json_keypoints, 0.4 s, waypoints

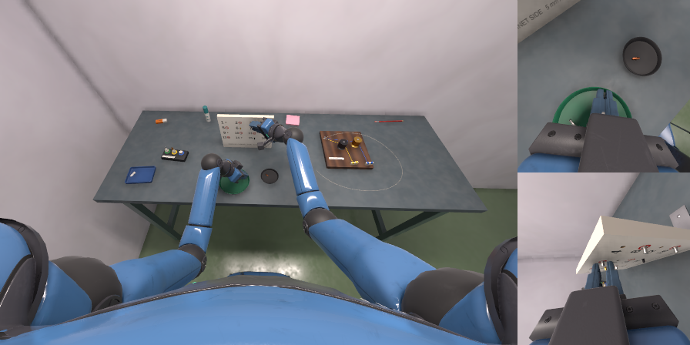R 740 41 169, 64 68 -36, 0 -47 -88, 14. L 572 84 23, 33 -43 -84, -79 -61 0, 4. Camera 101 2 759, 55 2 -83, 3 -100 0
{"right": {"points": [663.0, -40.0, 212.1, 740.2, 49.0, 183.7, 740.1, 33.2, 154.0]}, "left": {"points": [532.0, 136.2, 123.6, 562.3, 76.9, 23.1, 581.0, 91.3, 23.0]}}

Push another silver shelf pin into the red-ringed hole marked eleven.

{"right": {"points": [597.4, -47.9, 195.2, 674.5, 41.1, 166.8, 674.5, 25.4, 137.1]}, "left": {"points": [571.3, 135.8, 167.2, 608.1, 74.7, 70.1, 619.0, 91.3, 65.9]}}
